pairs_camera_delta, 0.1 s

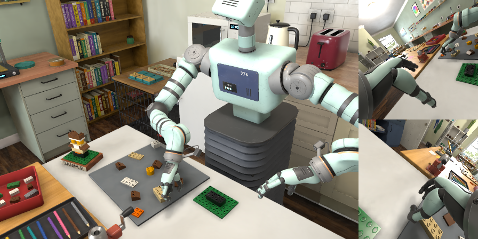R -16 258 951, 23 92 32, -61 40 -69, 22, tips 13 15 92, 13 63 93, 5 36 61. L 256 193 751, -31 72 62, 93 10 35, 81, tips 13 10 103, 18 -89 104, 3 -90 105. Base. Camera 739, -5 -88 -48

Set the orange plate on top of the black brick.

R: position x=-49 y=+9 z=-6 rotation rx=-0.6 ry=-1.3 rz=-1.8 grip=+2 thumb thumb_x=+0 thumb_y=-3 thumb_z=-1 index index_x=+0 index_y=+4 index_z=-1 middle middle_x=+0 middle_y=+0 middle_z=+1 | L: position x=+0 y=+0 z=+0 thumb thumb_x=+0 thumb_y=+0 thumb_z=+0 index index_x=+0 index_y=+0 index_z=+0 middle middle_x=+0 middle_y=+0 middle_z=+0 | base forward=+0 left=+0 turn_left=+0.0
